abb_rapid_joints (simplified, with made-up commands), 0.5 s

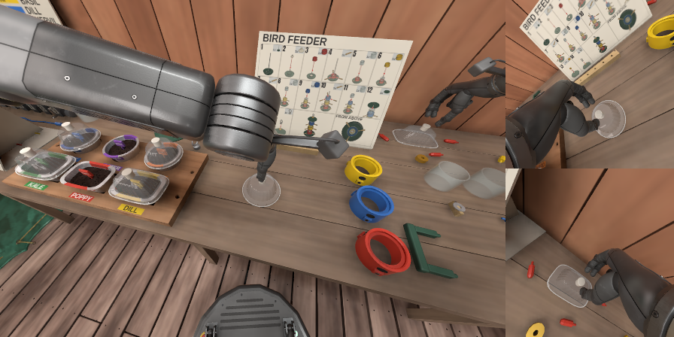R joints 108 65 -80 52 83 -68 -2, 610 -606 90, 0 0 -100, 98 -20 0, 32, tips 15 23 125, 23 70 125, 6 70 125, -10 41 66, -22 39 59. L joints 134 16 -101 119 79 -72 92, 419 -45 94, 0 0 -100, -96 27 0, 32, tips 15 -24 125, 24 -70 126, 6 -70 125, -10 -40 66, -21 -39 60. Torso joints 162. Base. Camera 175 -7 395, 63 -3 -77, -4 -100 1
T_ROB_R: MoveAbsJ [108.3,64.6,-80.1,51.9,83.4,-67.7,-1.8], v10, fine, tool0;
T_ROB_R: g_MoveTo 31.7;
T_ROB_R: Set_thumb [14.7,23.3,124.9];
T_ROB_R: Set_index [23.3,70.1,125.5];
T_ROB_R: Set_middle [5.8,69.9,124.9];
T_ROB_R: Set_ring [-10.1,40.7,65.7];
T_ROB_R: Set_little [-21.5,38.7,59.3];
T_ROB_L: MoveAbsJ [134.4,15.8,-101.1,119.2,79.4,-72.1,92.5], v10, fine, tool0;
T_ROB_L: g_MoveTo 31.7;
T_ROB_L: Set_thumb [14.7,-23.5,124.7];
T_ROB_L: Set_index [23.5,-70.4,125.6];
T_ROB_L: Set_middle [6.4,-70.1,125.3];
T_ROB_L: Set_ring [-9.9,-40.3,65.8];
T_ROB_L: Set_little [-21.3,-39.0,59.7];
Set_torso [162.3];
Set_base [0.0,0.0,0.0];

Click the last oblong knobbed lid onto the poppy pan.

T_ROB_R: MoveAbsJ [108.4,64.6,-80.1,52.3,83.2,-67.8,-1.4], v10, fine, tool0;
T_ROB_R: g_MoveTo 32.3;
T_ROB_R: Set_thumb [14.6,23.3,124.9];
T_ROB_R: Set_index [23.1,70.5,125.5];
T_ROB_R: Set_middle [5.8,70.8,124.9];
T_ROB_R: Set_little [-21.3,38.6,59.3];
T_ROB_L: MoveAbsJ [134.3,16.1,-101.2,119.5,79.3,-72.1,92.3], v10, fine, tool0;
T_ROB_L: g_MoveTo 31.6;
T_ROB_L: Set_thumb [14.8,-23.5,124.7];
T_ROB_L: Set_ring [-9.9,-40.2,65.7];
T_ROB_L: Set_little [-20.6,-39.1,59.1];
Set_base [-0.1,-0.1,0.0];
